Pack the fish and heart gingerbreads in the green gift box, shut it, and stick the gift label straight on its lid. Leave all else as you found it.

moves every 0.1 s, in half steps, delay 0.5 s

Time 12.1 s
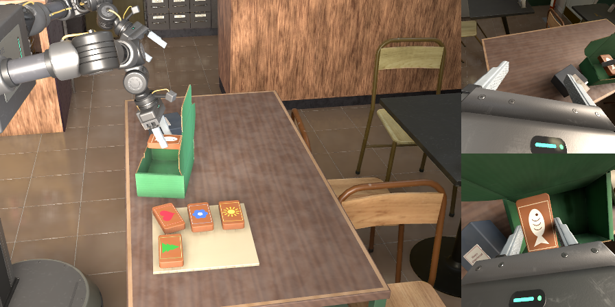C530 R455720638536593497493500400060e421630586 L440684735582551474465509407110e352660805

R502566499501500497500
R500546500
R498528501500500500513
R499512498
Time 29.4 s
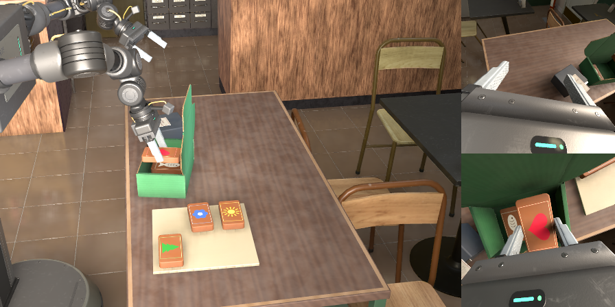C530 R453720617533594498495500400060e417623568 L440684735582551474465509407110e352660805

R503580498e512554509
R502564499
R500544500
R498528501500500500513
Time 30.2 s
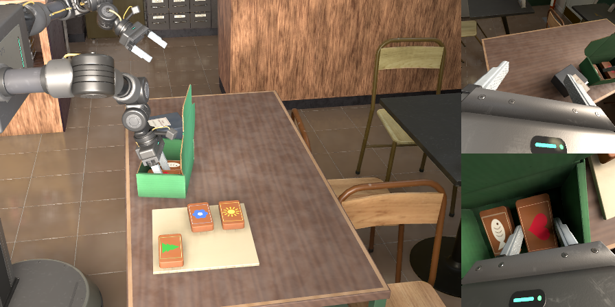C530 R454742617533594498494500400060e421640570 L440684735582551474465509407110e352660805

hold
hold
hold
R500482500 L504500491501504502460
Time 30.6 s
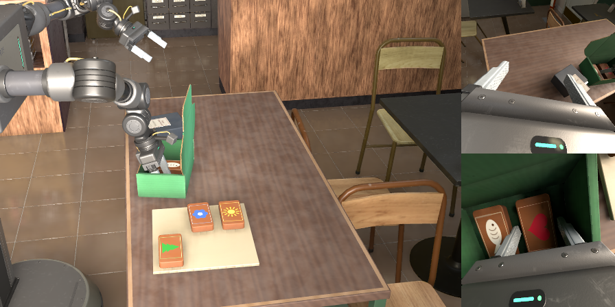C530 R454744617533594498494500400073e422641571 L440684735582551474465509407110e352660805

R498460501 L509502481505510504460
R493430500 L517502469509516507460
R488408500500500500460 L521502460510520508460
R484396493500494500460e476416479 L524504454510522508460
R484398484499486503460 L525504451512524509460
R486418471498476504460 L526504450512524509464
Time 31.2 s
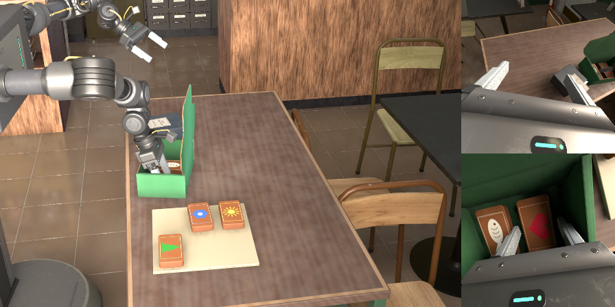C530 R454741617533594498494500400073e421640570 L440684734581552473463509408110e353660805

R489442462496466505471 L527504447511524510500e563488465
R494458457496462505500 L527504447512526512500e560474465
R495464456498462504500 L526504450513526511500e559472463
R494466457498462504500 L524504454512524509500e556470460
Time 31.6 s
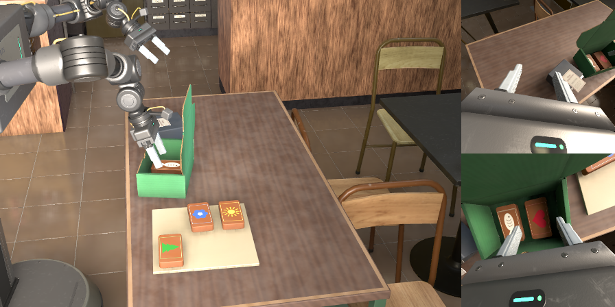C530 R451718616533594499499500400055e416622565 L446685724571560464446514417047e369663799

R492464458496462505500 L523504452512526509500e553464460
R492464458496462505500 L523504452511526510500e550462459
R494466457496462505500 L526504453511524510500e548462456
R494466457496462505500 L526504453512524509500e548458451
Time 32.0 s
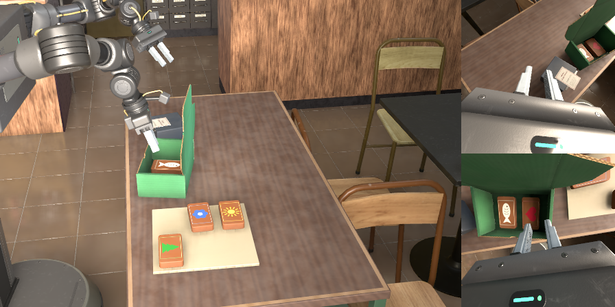C530 R449708607530595506526497404026e409615552 L452686712558569457430516430026e382659791

R495468459496464505500 L526504453512526509500e547454445
R499470463496464505500 L526502453512526509500e545452441
R507474468496462505500 L524502454511524510500e543454435
R515480475496462505500 L524504454511524510500e542454429
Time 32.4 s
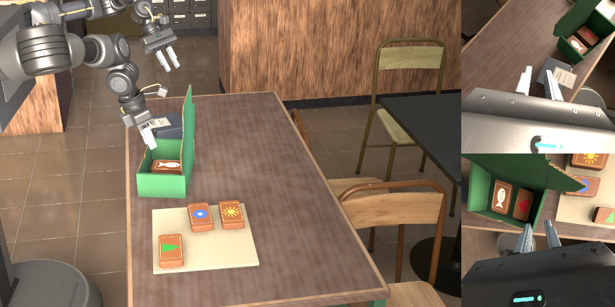C530 R448700598524596511553496415026e402611540 L457687702544577454417515446026e393651781

R523486480496462505500 L525504455512526509500e539452424
R532494488498462504500 L525504455512524509500e537452416
R541500495498462504500 L525504455512524509500e537456404
R547504500495462503500e533512541 L524506454512526509500e531458398
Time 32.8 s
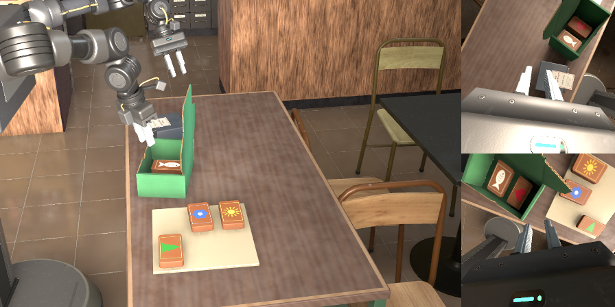C530 R448693590518597514575496434026e397608535 L462688691529584454407513465026e403641769

R551506505495462503500e538516549 L525508455511524510500e528462389
R554508505496462505500e541518557 L523512456511522510500
R551508505497464502500e539520558 L519514461510518508500
R540508505497472502500e530516552 L514518469507514505500e507494417
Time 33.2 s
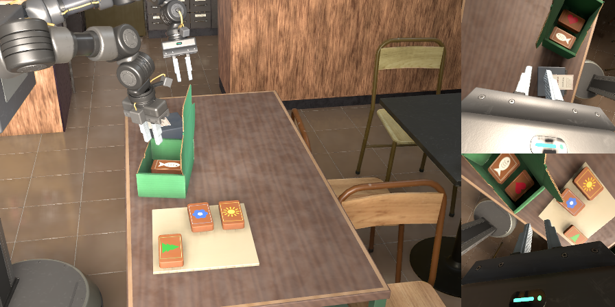C530 R454691586510598516591498458026e399607539 L468689681514590458402508484026e411631750

R525504504498482501500 L508518479504508500500e504498451
R512500505500490500500 L502512492502504499500e502502480
hold
hold
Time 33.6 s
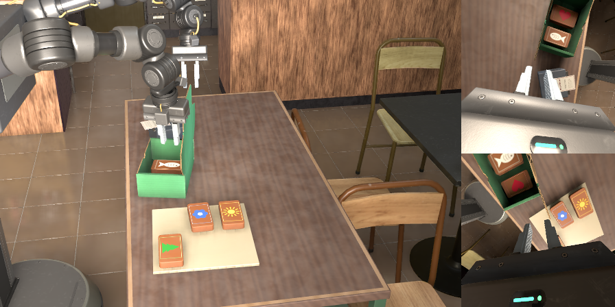C530 R466693587503599515599499485026e408611551 L473691672500593464400501502026e416625725

L499500498
hold
R499502498500500500494 L500502500500500500494
R500512500 L501512497
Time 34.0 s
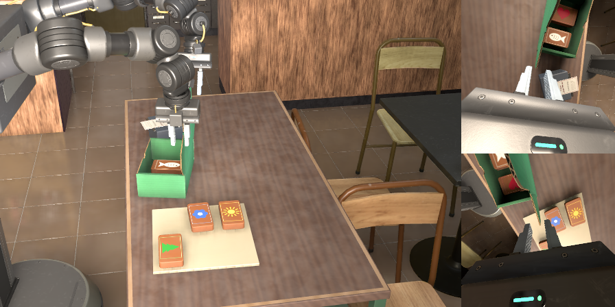C530 R470694588500599514600500494026e410613556 L474694669498594466400500506026e417625719

R499524503 L502524492
R500534504498500501495 L502534487501500502495
R500538504 L501536486
R500534504 L500532488
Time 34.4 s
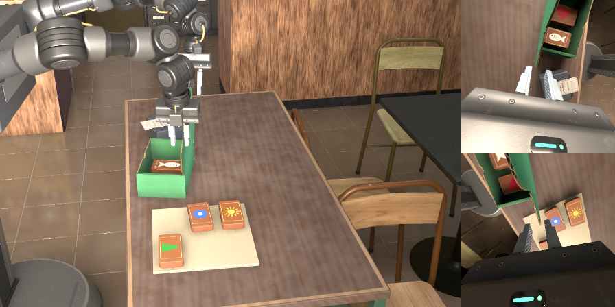C530 R470694588501599514600500494026e410613556 L474694669498594466400500506026e417625719

R500526504 L499524491
R499514503 L497514495
hold
hold
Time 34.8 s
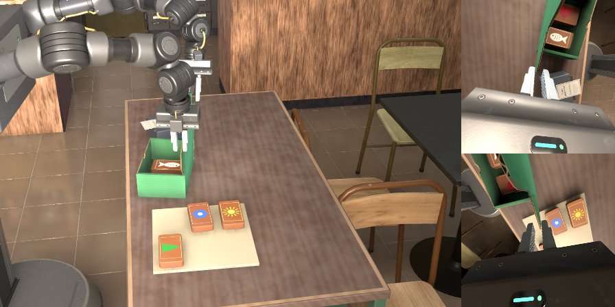C530 R470701589500599513600501494015e412616556 L474701667497594466400499506015e418629717

R499498498502500499495 L500500500499500498495
hold
R500500500500500500495
R499500503500500500497 L500498500500500500496
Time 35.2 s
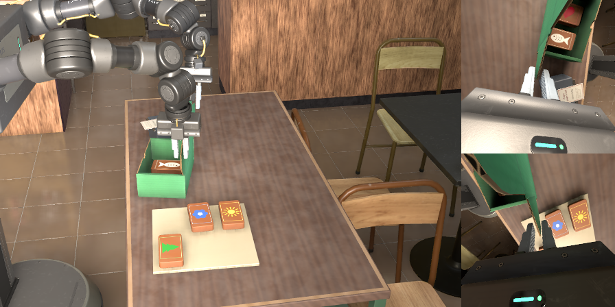C530 R470704589500599513600501494015e413619556 L474705665497594466400500506015e419631716

R498500501500500500497 L501498502500500500497
hold
R500500500500500500497 L498500501500500500497
hold
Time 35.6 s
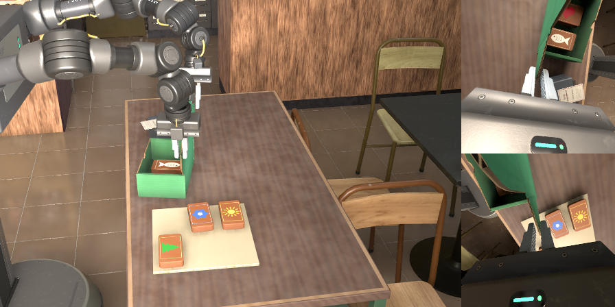C530 R470704589501599514600500494010e412619555 L474705665498594466400500506009e419632717

hold
L500500500501500502504
hold
R500500500500500500504
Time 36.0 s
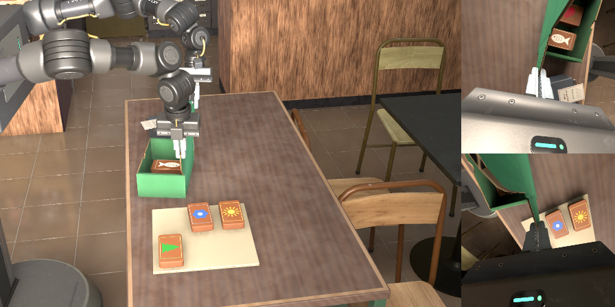C530 R470704589501599514600500494003e412619555 L474704665498594465400500506003e419631717

hold
hold
hold
hold
